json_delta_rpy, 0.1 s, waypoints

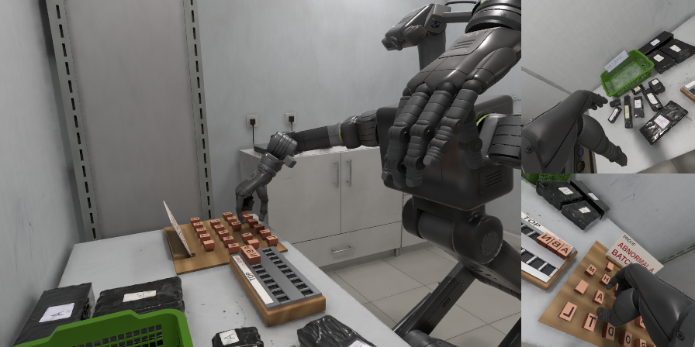R 492 -210 83, 0 0 -100, 100 -7 0, 24, tips 15 20 125, 15 74 126, 6 44 74, -10 40 66, -22 39 59. L 497 398 336, 0 0 -100, -100 0 0, 96, tips 15 12 123, 21 -106 124, 4 -106 125, -13 -107 122, -28 -104 102. Base. Camera 808 664 415, -36 -91 -21, -92 38 -5

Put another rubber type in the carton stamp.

{"right": {"position": {"x": -27.5, "y": -71.5, "z": -0.6}, "rotation": {"roll": -0.2, "pitch": 0.4, "yaw": 2.2}, "thumb": {"thumb_x": 0.1, "thumb_y": -0.6, "thumb_z": 0.0}, "index": {"index_x": -0.1, "index_y": -0.3, "index_z": 0.0}, "middle": {"middle_x": 0.0, "middle_y": 0.1, "middle_z": 0.2}, "ring": {"ring_x": 0.0, "ring_y": 0.0, "ring_z": -0.1}, "little": {"little_x": 0.3, "little_y": -0.2, "little_z": -0.3}}, "left": {"position": {"x": 0.2, "y": -0.3, "z": -0.2}, "rotation": {"roll": 0.1, "pitch": -0.1, "yaw": 0.0}}, "base": {"forward": 0.0, "left": -0.2, "turn_left": 0.0}}
